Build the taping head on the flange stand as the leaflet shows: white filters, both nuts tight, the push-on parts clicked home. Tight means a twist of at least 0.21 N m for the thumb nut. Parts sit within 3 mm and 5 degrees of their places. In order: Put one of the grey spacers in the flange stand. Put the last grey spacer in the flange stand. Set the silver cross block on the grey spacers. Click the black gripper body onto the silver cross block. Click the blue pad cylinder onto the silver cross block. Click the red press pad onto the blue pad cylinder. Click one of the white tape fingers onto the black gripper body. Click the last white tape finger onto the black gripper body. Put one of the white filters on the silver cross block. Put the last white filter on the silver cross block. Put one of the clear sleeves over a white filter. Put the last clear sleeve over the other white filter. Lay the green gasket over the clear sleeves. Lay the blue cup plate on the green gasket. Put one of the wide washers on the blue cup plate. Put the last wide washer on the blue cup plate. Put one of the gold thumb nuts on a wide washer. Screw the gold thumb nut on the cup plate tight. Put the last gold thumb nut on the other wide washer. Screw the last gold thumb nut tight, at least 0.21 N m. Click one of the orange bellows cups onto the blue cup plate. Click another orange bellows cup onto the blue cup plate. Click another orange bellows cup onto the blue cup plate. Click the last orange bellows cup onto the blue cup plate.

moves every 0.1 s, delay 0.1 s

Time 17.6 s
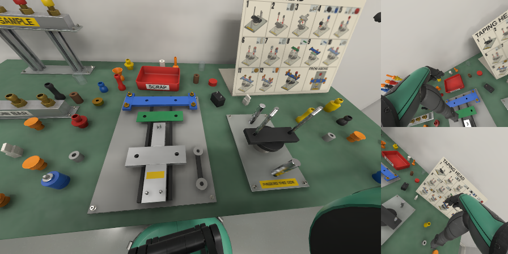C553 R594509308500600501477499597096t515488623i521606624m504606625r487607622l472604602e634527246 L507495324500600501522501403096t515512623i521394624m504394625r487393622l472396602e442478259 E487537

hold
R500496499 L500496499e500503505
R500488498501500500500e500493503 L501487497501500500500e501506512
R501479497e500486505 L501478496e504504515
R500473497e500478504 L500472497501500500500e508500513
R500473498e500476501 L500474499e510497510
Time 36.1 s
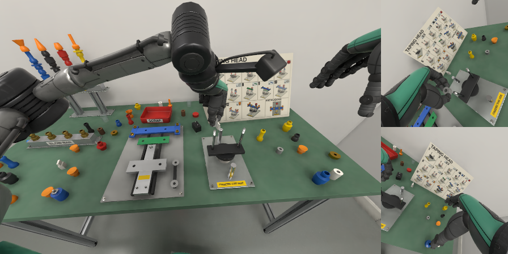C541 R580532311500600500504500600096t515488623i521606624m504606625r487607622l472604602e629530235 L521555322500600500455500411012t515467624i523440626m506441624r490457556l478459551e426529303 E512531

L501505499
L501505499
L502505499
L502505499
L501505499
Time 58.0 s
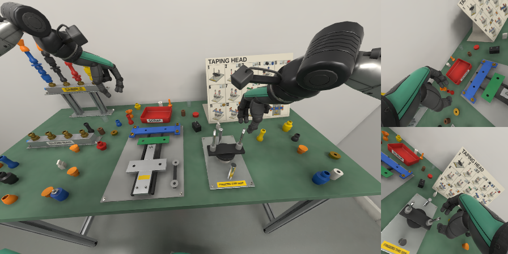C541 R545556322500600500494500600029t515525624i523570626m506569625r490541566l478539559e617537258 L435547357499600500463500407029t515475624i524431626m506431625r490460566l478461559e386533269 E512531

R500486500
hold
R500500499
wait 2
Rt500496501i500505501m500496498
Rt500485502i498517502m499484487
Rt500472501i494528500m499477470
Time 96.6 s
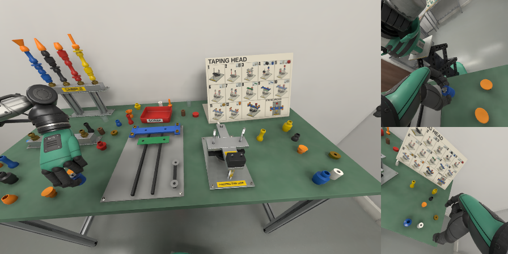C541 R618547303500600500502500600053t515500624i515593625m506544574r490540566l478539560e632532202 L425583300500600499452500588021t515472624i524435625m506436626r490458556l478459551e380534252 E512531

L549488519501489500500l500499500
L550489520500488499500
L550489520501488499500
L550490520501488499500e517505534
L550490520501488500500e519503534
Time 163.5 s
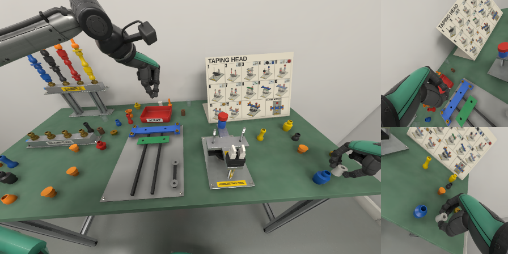C541 R616584303500600500494500600014t515531624i524562625m506560625r490541557l479541552e630531196 L474547349500600500464500407000t512462623i519452625m506456568r490459560l478460555e396521281 E512531

R477455507500500500500t502508498r499502499l500501499 Li500497500
R470459509t501509497i499494498m499497498 Li500497500
R464464510t501510497m499496498 Li500497500
R459469511t501510497i499493498r500501499 Li500497500
R456474512e504509538 Li500497500
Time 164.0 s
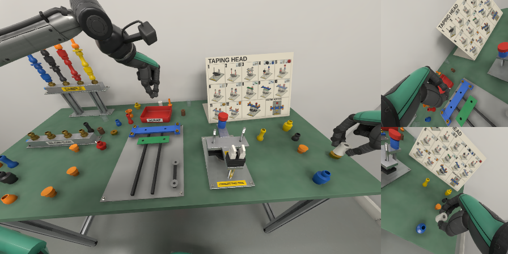C541 R602565307500600500494500600013t515532624i524562625m506559624r490542556l478542551e632535207 L474547349500600500464500407000t512462623i519452625m506456568r490459560l478460555e396521281 E512531

R453478513 Lt501497499i500497500
R452481514 Li500497500
R451485513 Li500497500
R451486513 L500500500i500497500
R450488513 Li500497500
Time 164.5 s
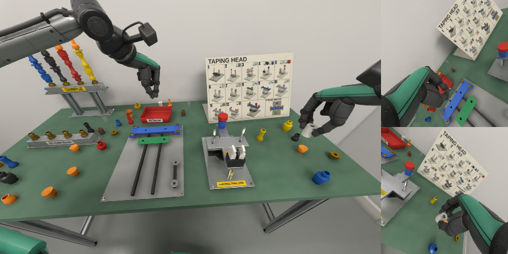C541 R577555314500600500494500600013t515532624i524562626m506559624r490543556l478542551e630539232 L474547349500600500464500407000t512462623i519452625m506456568r490459560l478460555e396521281 E512531

R450490514 Li500497500
R451493514501500500500e478495547 Li500497500
R452496512 Li500497500
R460499510
R471503507
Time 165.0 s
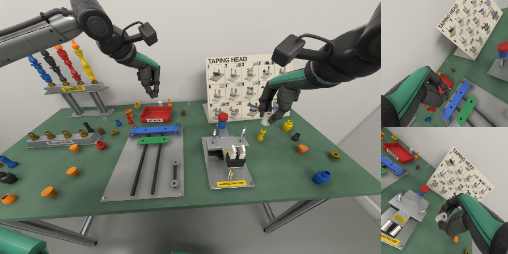C541 R550552321500600500494500600013t515532624i524562626m506559624r490543556l478542551e619538256 L474547349500600500464500407000t512462623i519452625m506456568r490459560l478460555e396521281 E512531

R483504504
R493503501
hold
hold
hold
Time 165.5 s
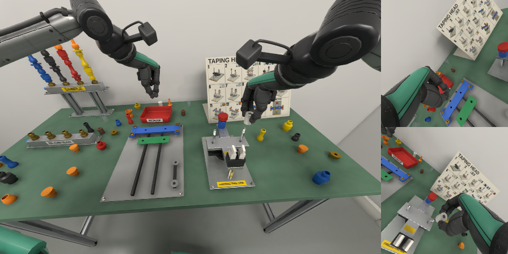C541 R545553322500600500494500600013t515532624i524562626m506559624r490543556l478542551e616538259 L474547349500600500464500407000t512462623i519452625m506456568r490459560l478460555e396521281 E512531

R500500500
R499503500
R499505500
R499506500
R499505499
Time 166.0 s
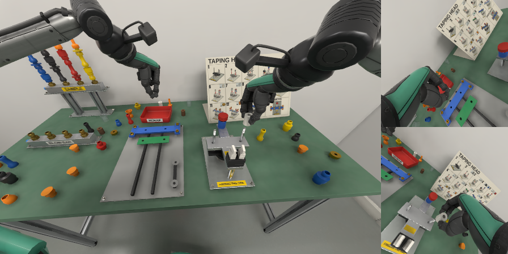C541 R545555322500600500494500600013t515532624i524562626m506559624r490543556l478542551e616539259 L474547349500600500464500407000t512462623i519452625m506456568r490459560l478460555e396521281 E512531

R498505499
R499505500
R499506500 Li500498500
R500506500
R500505500
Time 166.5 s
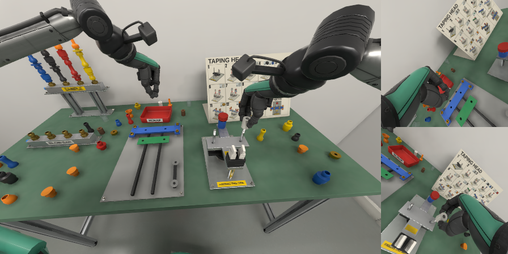C541 R544558322500600500494500600013t515532624i524562626m506559624r490543556l478542551e616540259 L474547349500600500464500407000t512462623i519453624m506456568r490459560l478460555e396521281 E512531

R500505499 Li500497500
R500506499 Li500497500
R500506499 Li500497500
R500506500 Li500497500
R500505500 Li500497500
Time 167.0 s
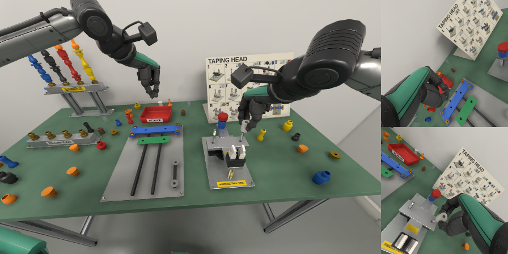C541 R544561322500600500494500600013t515532624i524562626m506559624r490543556l478542551e617542258 L474547349500600500464500407000t512462623i519453624m506456568r490459560l478460555e396521281 E512531

R500505500 Li500497500
R500505499t500508498m501498500 Li500497500
R500505499t500506499i499494499m501499500 Li500497500
R500506500 Li500497500
R499506500t501507498i499494498m500497498 Li500497500
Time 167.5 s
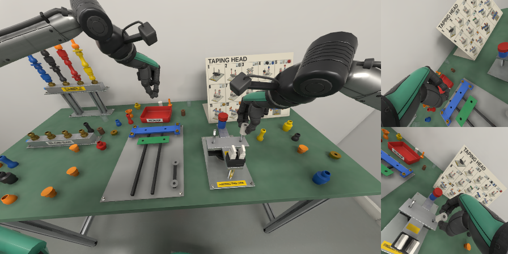C541 R544564322500600500494500600014t514532624i524562626m507560625r490543556l478542551e617543257 L474547349500600500464500407000t512462623i519453624m506456568r490459560l478460555e396521281 E512531

R500506499t502507498i499495498m500497499 Li500497500
R500505499 Li500497500
R500506499 Li500497500
R499506499 Li500497500
R499506499 Li500497500
